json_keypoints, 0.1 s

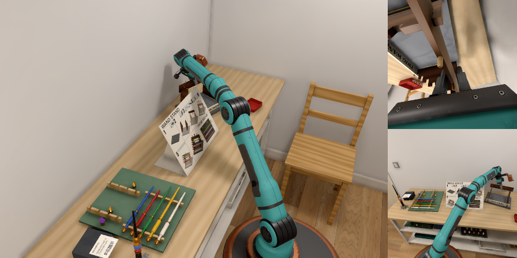R 827 -647 903, -15 -43 -89, 94 -33 0, 22. Camera -17 1121 2004, 34 -72 -60, -90 -44 2
{"arm": {"points": [845.4, -595.7, 1009.6, 807.4, -639.7, 902.5, 847.1, -653.9, 902.5]}}

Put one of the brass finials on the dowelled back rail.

{"arm": {"points": [847.6, -587.0, 1027.5, 809.8, -631.1, 920.4, 849.6, -645.1, 920.5]}}
